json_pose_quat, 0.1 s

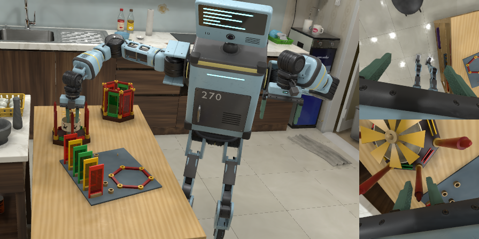R 220 -691 148, 0 0 -100, -24 97 0, 30. L 549 212 460, 0 0 -100, 0 -100 0, 110. Base. Camera 1977 6 1025, -91 -9 -41, -15 98 11
{"right": {"position": [0.220, -0.691, 0.148], "rotation": [0.001, 0.120, -0.993, -0.002], "gripper": 0.030}, "left": {"position": [0.549, 0.212, 0.460], "rotation": [0.001, -1.000, -0.001, 0.000], "gripper": 0.110}, "base": [0.000, 0.000, 0.000]}

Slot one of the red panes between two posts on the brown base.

{"right": {"position": [0.221, -0.691, 0.148]}}
